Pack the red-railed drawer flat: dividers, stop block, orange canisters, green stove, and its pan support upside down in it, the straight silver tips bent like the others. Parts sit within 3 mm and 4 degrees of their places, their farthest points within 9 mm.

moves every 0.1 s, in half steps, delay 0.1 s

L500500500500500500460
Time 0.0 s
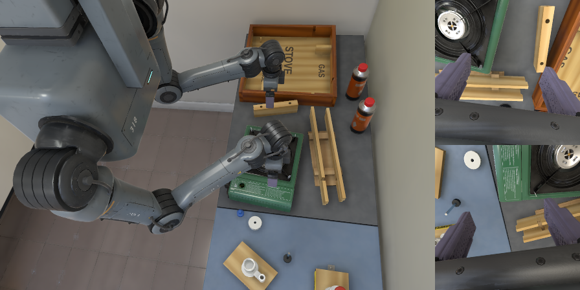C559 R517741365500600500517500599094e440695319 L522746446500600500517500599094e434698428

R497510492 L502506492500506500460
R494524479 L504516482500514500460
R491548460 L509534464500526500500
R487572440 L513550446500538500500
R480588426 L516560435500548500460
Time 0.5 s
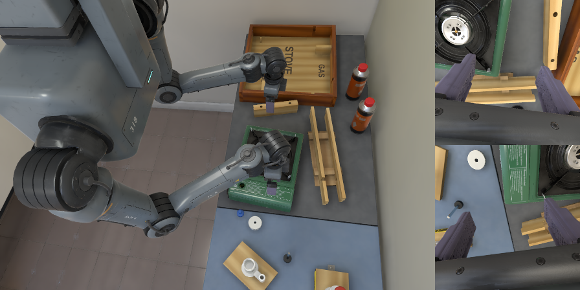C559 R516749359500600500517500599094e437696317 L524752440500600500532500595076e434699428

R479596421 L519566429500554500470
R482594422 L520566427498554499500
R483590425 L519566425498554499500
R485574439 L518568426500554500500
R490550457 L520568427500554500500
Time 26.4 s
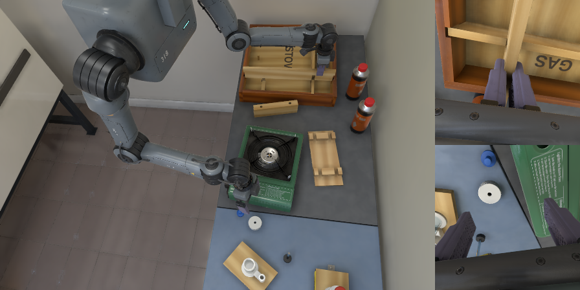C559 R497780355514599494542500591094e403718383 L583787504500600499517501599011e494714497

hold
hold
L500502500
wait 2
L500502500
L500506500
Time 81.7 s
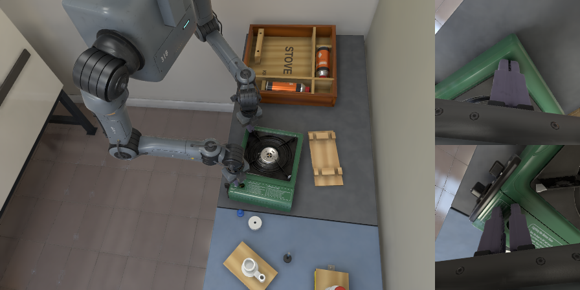C559 R484794380500600500583500556012e397716387 L500793440500600500587500549001e463716517

L498500499500478500500
L496500498500464500500
L497500496500456500500
L497500496501458498500
L501500498501468498500
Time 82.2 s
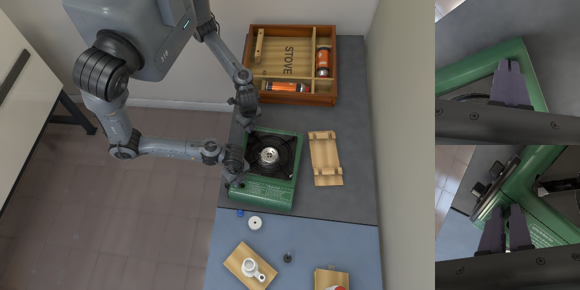C559 R485794380500600500583500556012e397716387 L499793439499600500574501568002e460716516

L503500499500482500500
hold
L502500501501496498500
hold
hold
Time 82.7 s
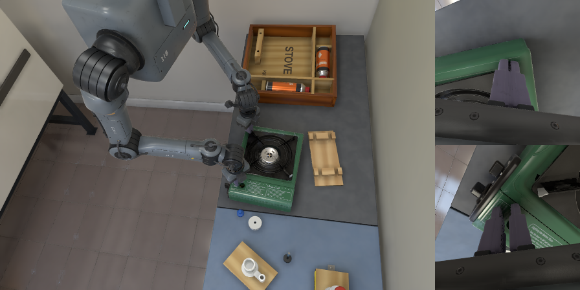C559 R485794380500600500583500556012e397716387 L499793439499600500564501577002e459716516

L503500499501486498500
L501500498501470498500
L500500496500456500500
L498500495500446500500
L499500493501442498500
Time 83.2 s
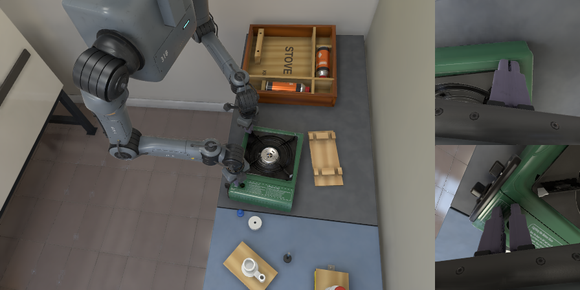C559 R485794380500600500583500556012e397717387 L499793438499600500548501588002e458716516

L501500494501440498500
L501500494501440498500
L502500492501442498500
L503500495501452498500
L504500495501466498514
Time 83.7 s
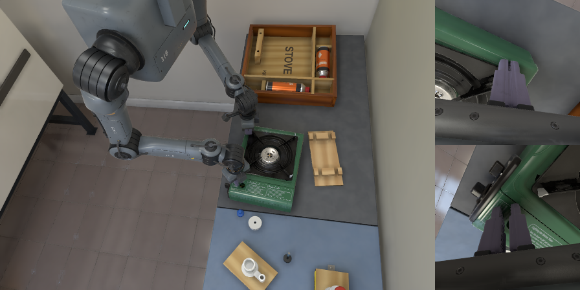C559 R485794380500600500583500556012e397717387 L498793437500600500497500600001e456716513

L504500497501480498500
hold
hold
hold
hold
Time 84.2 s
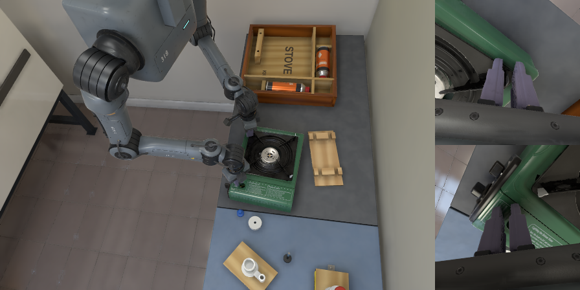C559 R485794380500600500583500556012e397717387 L499793436500600500480500598015e456716512

hold
hold
R497498501 L499490502
R497482501 L499478502
R500458500 L500462500
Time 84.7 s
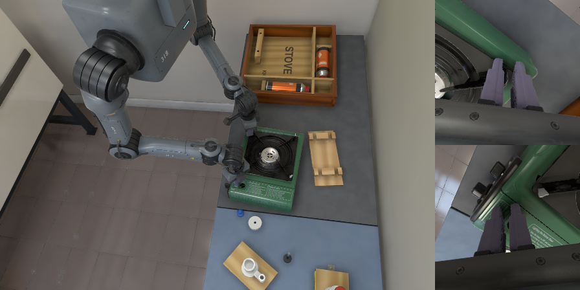C559 R484793380500600500583500556012e397717387 L499792436500600500480500598015e456716513

R501444498 L501452498
R503452499 L501458498
R500468500 L500470500
R500484500 L500484500
hold
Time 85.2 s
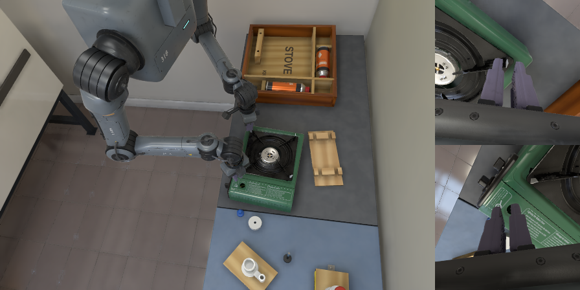C559 R485782380500600500583500556012e395716385 L499782436501600500480500598015e457716515

R500500500
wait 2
R500492500e500492500 L500490500e497492501
R500476500e500476500 L500476500e497476501
R500460500e500462500 L500462500e500462500
R500450500e500458500 L501452498e500458500
